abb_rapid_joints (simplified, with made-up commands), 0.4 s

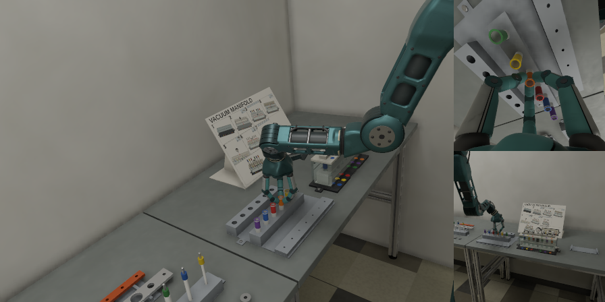R joints -45 14 77 -39 -82 -101, 407 230 78, 0 0 -100, -85 53 0, 11, tips 0 -13 151, 13 7 151, -12 7 151. Torso joints 828. Base. Camera -405 653 674, 86 -29 -41, -38 -91 -15
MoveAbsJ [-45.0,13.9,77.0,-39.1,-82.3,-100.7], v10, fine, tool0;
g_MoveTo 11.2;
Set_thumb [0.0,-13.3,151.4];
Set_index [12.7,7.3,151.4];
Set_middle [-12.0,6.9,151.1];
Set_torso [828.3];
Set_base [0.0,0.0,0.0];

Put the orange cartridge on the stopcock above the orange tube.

MoveAbsJ [-45.0,13.6,83.2,-38.8,-86.9,-104.4], v80, fine, tool0;
g_MoveTo 0.0;
Set_thumb [0.0,-2.9,146.2];
Set_index [-2.5,-1.2,143.2];
Set_middle [3.2,-1.6,142.8];
Set_base [-0.2,0.0,0.0];
